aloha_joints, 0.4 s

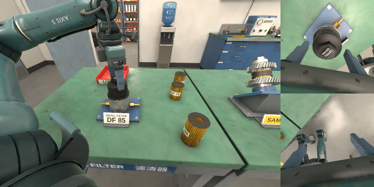R joints -15 135 41 95 -44 101 -148, 377 -298 251, 0 0 -100, 0 -100 0, 110. L joints 145 68 -117 116 -62 104 -162, 342 312 147, 0 0 -100, -49 -87 0, 88. Torso joints 245. Base. Head 34 36. Camera 102 48 338, 67 45 -59, 55 -83 0
[2.529, 1.191, -2.037, 2.028, -1.075, 1.819, -2.836, 0.80, -0.257, 2.351, 0.711, 1.658, -0.777, 1.768, -2.582, 1.00, 0.245, 0.000, 0.000, 0.000, 0.587, 0.630]

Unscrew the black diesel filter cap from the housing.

[2.472, 1.232, -2.064, 2.092, -1.143, 1.754, -2.881, 0.80, -0.257, 2.351, 0.711, 1.658, -0.777, 1.768, -2.582, 1.00, 0.245, 0.000, 0.000, 0.000, 0.584, 0.629]
